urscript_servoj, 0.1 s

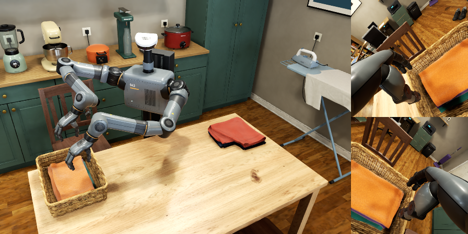R joints 92 81 -90 131 63 -88 113, 548 -230 997, 1 -1 -100, 76 -66 2, 62, tips 16 8 124, 27 86 125, 6 86 125, -16 86 121. L joints 69 22 -43 76 53 -73 15, 692 -54 992, 2 -1 -100, -76 65 -2, 62, tips 16 -7 123, 27 -86 125, 6 -86 124, -16 -86 121. Torso joints 597. Base. Camera 1533 721 1915, -80 -29 -53, -36 93 3
servoj([1.6093, 1.4143, -1.5757, 2.2808, 1.0944, -1.5355, 1.9643]) # right
rq_move(91) # right
set_thumb([0.016, 0.008, 0.124]) # right
set_index([0.027, 0.086, 0.125]) # right
set_middle([0.006, 0.086, 0.125]) # right
set_ring([-0.016, 0.086, 0.121]) # right
servoj([1.1989, 0.3754, -0.7563, 1.3284, 0.9301, -1.2718, 0.2616]) # left
rq_move(91) # left
set_thumb([0.016, -0.007, 0.123]) # left
set_index([0.027, -0.086, 0.125]) # left
set_middle([0.006, -0.086, 0.124]) # left
set_ring([-0.016, -0.086, 0.121]) # left
set_torso([0.597])
set_base([0.000, 0.000, 0.0000])

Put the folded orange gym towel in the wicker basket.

servoj([1.6147, 1.4167, -1.5660, 2.2913, 1.1132, -1.5441, 1.9682]) # right
set_thumb([0.017, 0.008, 0.124]) # right
set_ring([-0.016, 0.087, 0.121]) # right
servoj([1.1997, 0.3835, -0.7505, 1.3429, 0.9401, -1.2969, 0.2650]) # left
rq_move(90) # left
set_thumb([0.017, -0.007, 0.123]) # left
set_ring([-0.016, -0.087, 0.121]) # left
set_base([0.000, 0.000, -0.0003])
